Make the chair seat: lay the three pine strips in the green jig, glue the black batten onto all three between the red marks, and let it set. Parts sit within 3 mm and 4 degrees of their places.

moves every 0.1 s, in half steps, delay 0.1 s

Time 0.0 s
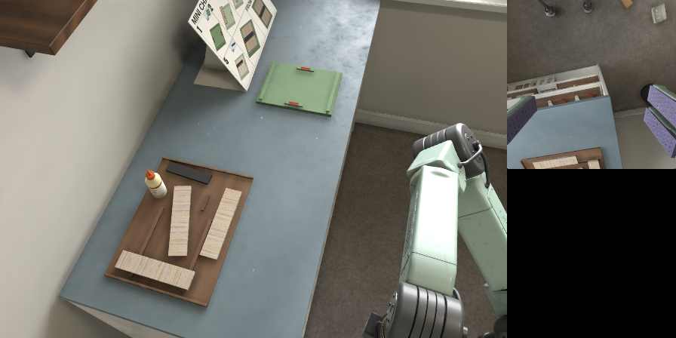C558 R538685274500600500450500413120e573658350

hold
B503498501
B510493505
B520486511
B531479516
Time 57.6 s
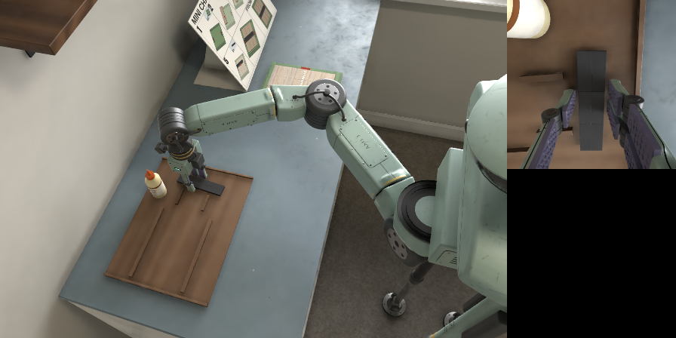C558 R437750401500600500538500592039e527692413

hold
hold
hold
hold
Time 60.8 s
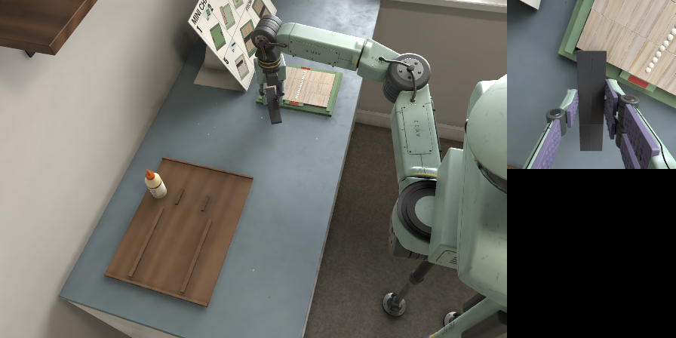C558 R497740466500600500600500510031e576685423

R574500584502540498500
R570502581502538500500
R557508567502530500500
R546514551502524500500
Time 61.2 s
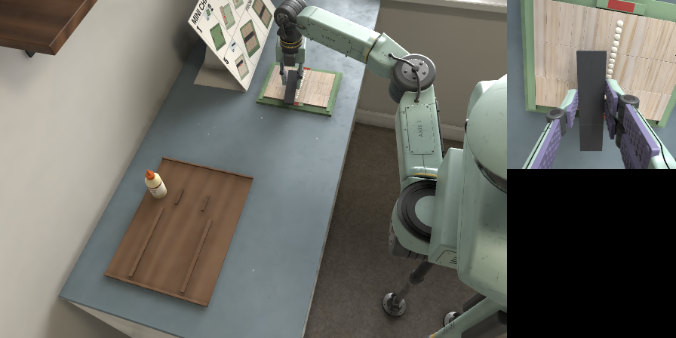C558 R512740484500600499598500481031e578686423

R523514526502514500500
R510512512
hold
hold
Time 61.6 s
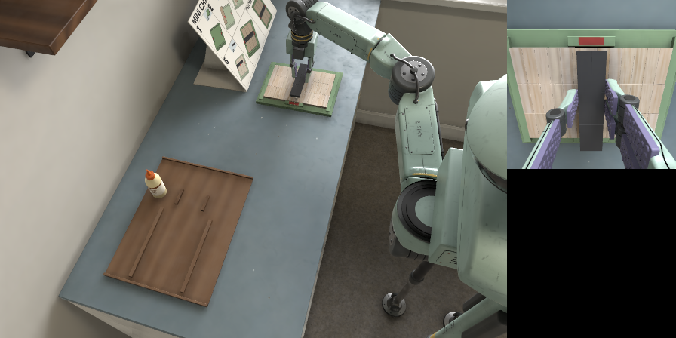C558 R519743491500600500595500470031e578688423

hold
R500504500
R498510500
R498516500
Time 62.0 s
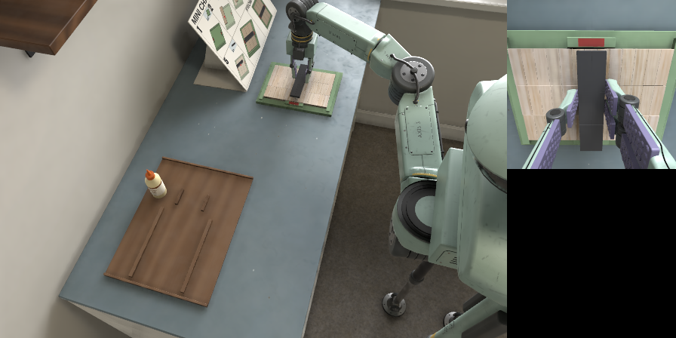C558 R519743491500600500595500470031e578688423

R498516498
R500514500
R502510500
R502506500
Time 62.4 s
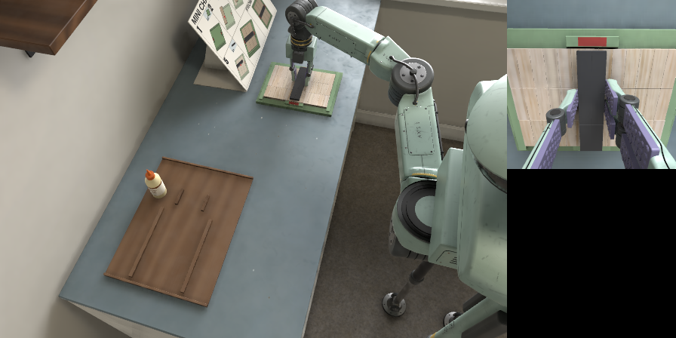C558 R519746491500600500595500470031e579690423

R500504500
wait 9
R500500500
R500500500500500500510
hold
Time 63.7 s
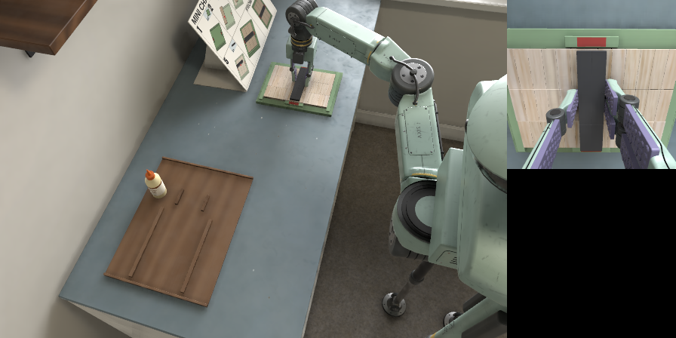C558 R519747491500600500595500470032e579690423

hold
hold
R500498500
R500492500
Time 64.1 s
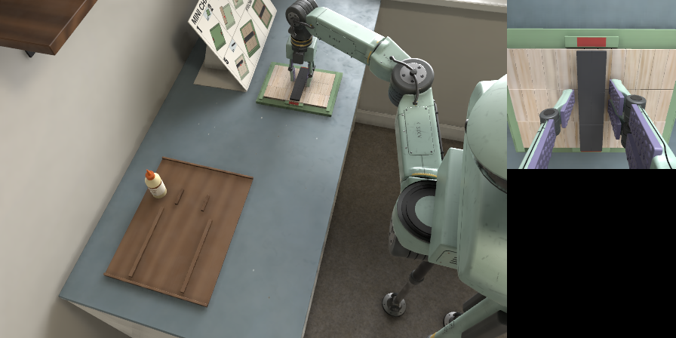C558 R519747491500600500595500470041e579690423

R500480500
R502462500
R506444499500500500538
R509426496
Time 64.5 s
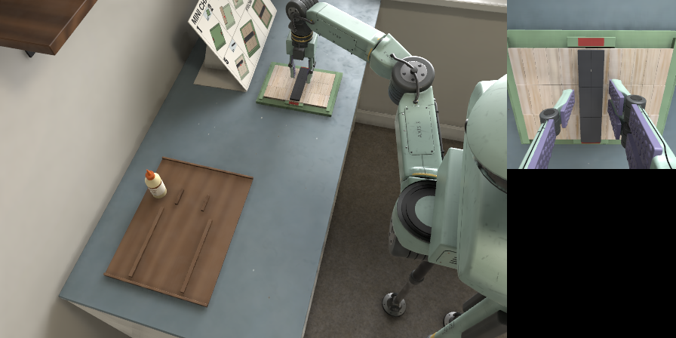C558 R519741491500600500595500470041e578688423

R513414496
R517412495
R517420495
R511442496
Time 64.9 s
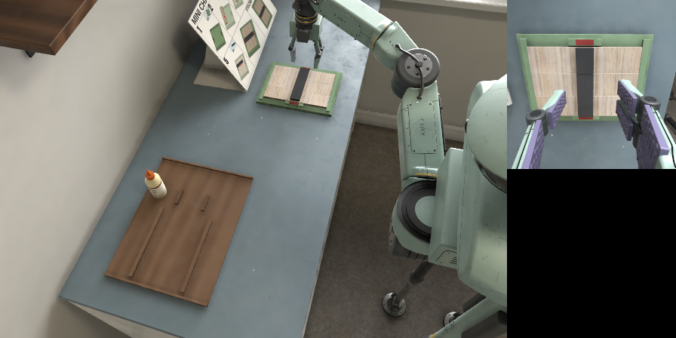C558 R522724490500600500595500470066e578680421

R508462499
R504484499
hold
hold
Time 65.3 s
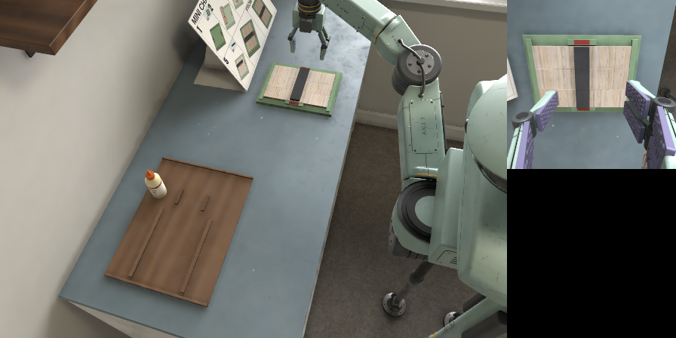C558 R523717489500600500595500470079e578676420

hold
R500500500
hold
hold
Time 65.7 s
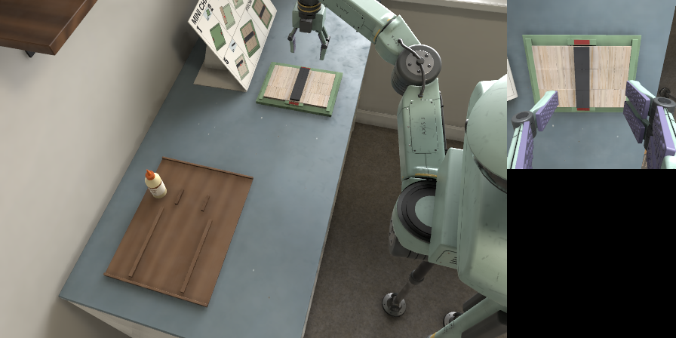C558 R523717489500600500595500470079e577676420

hold
hold
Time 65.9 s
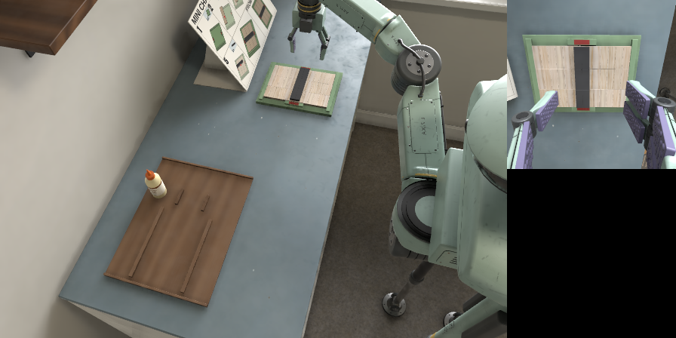C558 R523717489500600500595500470079e577676420

hold
hold
hold
hold
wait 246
done
